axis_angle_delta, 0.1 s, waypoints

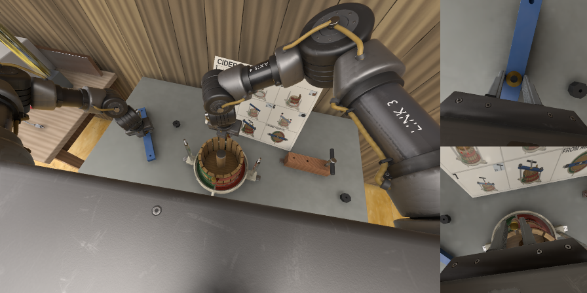R 473 45 916, 28 -6 -96, -16 -99 1, 26. L 490 445 785, 28 16 -95, 50 -87 0, 36. Base. Camera 113 11 1497, 45 8 -89, 17 -99 0

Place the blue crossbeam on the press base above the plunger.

right position: 0.0 -0.1 0.6; rotation: -0.34 0.82 -0.46 0.1; gripper: 2.6
left position: -0.9 -1.2 4.4; rotation: 0.02 0.27 -0.96 7.4; gripper: 2.6
base: 0.0 0.0 0.1
